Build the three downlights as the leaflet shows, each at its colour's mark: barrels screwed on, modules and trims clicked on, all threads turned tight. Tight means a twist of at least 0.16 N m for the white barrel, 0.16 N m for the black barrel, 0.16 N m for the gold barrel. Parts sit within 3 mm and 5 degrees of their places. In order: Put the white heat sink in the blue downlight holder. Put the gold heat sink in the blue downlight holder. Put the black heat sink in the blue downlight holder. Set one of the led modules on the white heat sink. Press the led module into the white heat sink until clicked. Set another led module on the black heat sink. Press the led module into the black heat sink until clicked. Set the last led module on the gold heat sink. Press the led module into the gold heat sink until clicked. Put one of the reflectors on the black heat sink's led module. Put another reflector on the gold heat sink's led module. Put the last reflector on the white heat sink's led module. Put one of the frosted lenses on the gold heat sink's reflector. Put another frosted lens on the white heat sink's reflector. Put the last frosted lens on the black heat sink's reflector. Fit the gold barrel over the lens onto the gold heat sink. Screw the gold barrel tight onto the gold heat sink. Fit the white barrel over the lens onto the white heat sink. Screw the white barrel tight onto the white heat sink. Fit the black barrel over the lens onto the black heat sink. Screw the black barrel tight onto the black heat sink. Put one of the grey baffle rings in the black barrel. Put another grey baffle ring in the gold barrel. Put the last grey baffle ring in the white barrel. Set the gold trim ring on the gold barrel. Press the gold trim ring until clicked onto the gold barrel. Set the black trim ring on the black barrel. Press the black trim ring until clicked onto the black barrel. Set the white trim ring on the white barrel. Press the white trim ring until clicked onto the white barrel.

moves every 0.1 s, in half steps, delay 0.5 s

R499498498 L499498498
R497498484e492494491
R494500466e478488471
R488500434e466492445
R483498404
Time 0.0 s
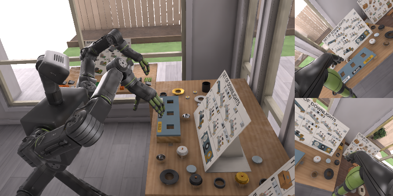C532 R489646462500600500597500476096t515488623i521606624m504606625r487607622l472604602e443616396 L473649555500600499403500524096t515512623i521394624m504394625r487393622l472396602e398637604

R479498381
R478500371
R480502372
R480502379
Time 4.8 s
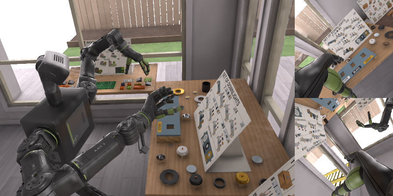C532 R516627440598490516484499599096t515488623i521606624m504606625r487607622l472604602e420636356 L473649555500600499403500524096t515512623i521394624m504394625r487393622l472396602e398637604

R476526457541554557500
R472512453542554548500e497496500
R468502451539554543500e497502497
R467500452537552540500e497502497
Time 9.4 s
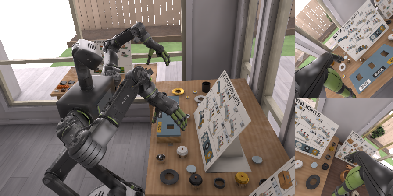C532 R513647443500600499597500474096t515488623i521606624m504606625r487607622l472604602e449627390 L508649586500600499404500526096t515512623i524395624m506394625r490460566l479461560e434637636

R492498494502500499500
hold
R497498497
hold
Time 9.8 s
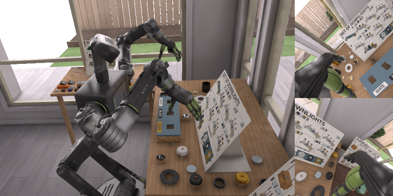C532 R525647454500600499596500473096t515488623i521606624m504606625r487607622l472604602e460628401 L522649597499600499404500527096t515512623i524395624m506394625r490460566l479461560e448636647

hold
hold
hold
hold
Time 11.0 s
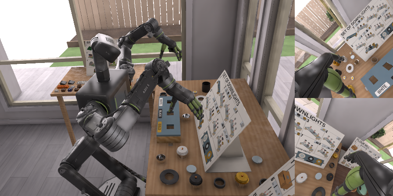C532 R525647454500600500596500473096t515488623i521606624m504606625r487607622l472604602e461628402 L522649597500600499404500527096t515512623i524395624m506394625r490460566l479461560e453641649

Le534520497
Le527516498
Le523514499
hold
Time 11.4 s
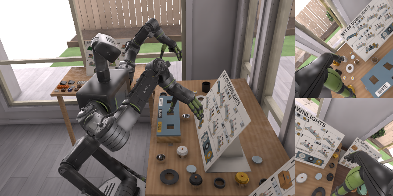C532 R525647454500600500596500473096t515488623i521606624m504606625r487607622l472604602e461628402 L522649597500600499404500527096t515512623i524395624m506394625r490460566l479461560e464650650

Le516508500
hold
Le511508498
hold
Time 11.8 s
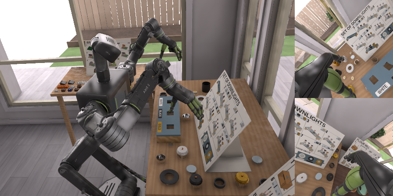C532 R525647454500600500596500473096t515488623i521606624m504606625r487607622l472604602e461628402 L522649597500600499404500527096t515512623i524395624m506394625r490460566l479461560e469653649

Re502502499 L498500494t500494501i500509501m500507500e511506498
L499508477t500488501i500515501m500512500
L500516455t500487501i500514500m500512500
L503530426500502500500t500487500i500511500m500512500
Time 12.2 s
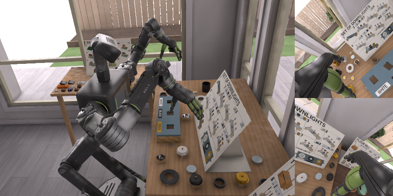C532 R525647454500600500596500473096t515488623i521606624m504606625r487607622l472604602e461628402 L522649597500600499404500527096t515512623i524395624m506394625r490460566l479461560e472655649

L504540401502504499500t500488500i500505500m500512500
L504548385502504499500t500494500i500506500m500510500e564474474
L503550375500506500500t500494500m500505500e579466463
L502550374500506500500t500494500e593466451
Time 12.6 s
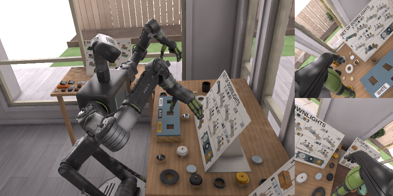C532 R525647454500600500596500473096t515488623i521606624m504606625r487607622l472604602e461628402 L522651593500600499404500527080t515501624i524409625m506405625r490460566l479461560e474655648

L503552375500506500500t501482499i499508500m500507499r500500497l500500498e603468432
L503552375499508498500t500495500i500504500m500504500r500500499l500500499
L503552375499508498500t500504500i500499500m501500500r500500501l500500501
L502552374499508498500l500500501
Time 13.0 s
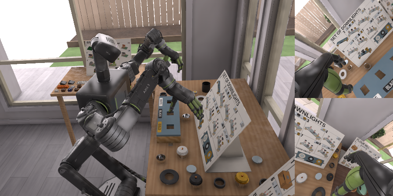C532 R525647454500600500596500473096t515488623i521606624m504606625r487607622l472604602e461628402 L523661569500600500405500531060t515491624i524416625m506417625r490460566l479461560e488650643

R497498500 L503550375499508498500m500497500
L502552377499508498500e571502378
L503554378499508498500
L503556381499508498500
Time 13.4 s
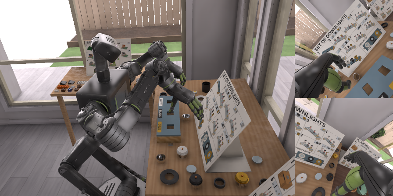C532 R525647453500600500596500473096t515488623i521606624m504606625r487607622l472604602e461628402 L524673543500600501407499536047t515483624i524421625m506421625r490460565l479461559e511644625

L503558381499506498500
L503564384499506498500
L505570390499506498500e513536396
L505572405499504498500
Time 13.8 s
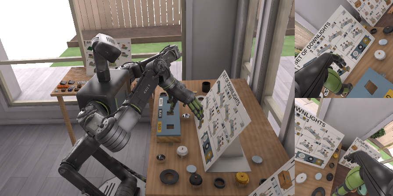C532 R525647453500600500596500473096t515488623i521606624m504606625r487607622l472604602e461628402 L525685516500600501409499542056t515488624i524418625m506418625r490460566l479461560e528644599

L504570425499504498500e501554431
L503560455
L503546479
L503522495
